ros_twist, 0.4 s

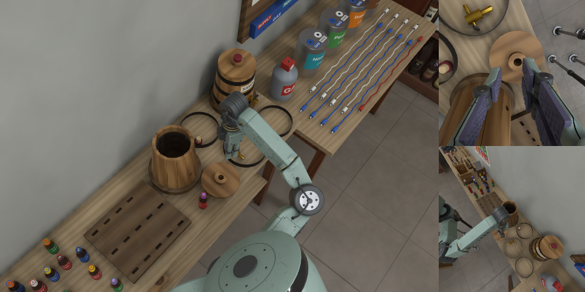R 655 -160 168, -7 0 -100, -100 -4 7, 27. Base. Camera -23 193 1496, 46 -21 -86, -33 -94 6

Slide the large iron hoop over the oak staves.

twist: {linear: {x: 0.003, y: -0.206, z: -0.178}, angular: {x: 0.00, y: 0.02, z: -0.05}}
gripper: {position: 0.027}
cmd_vel: {linear: {x: 0.000, y: 0.000}, angular: {z: 0.000}}
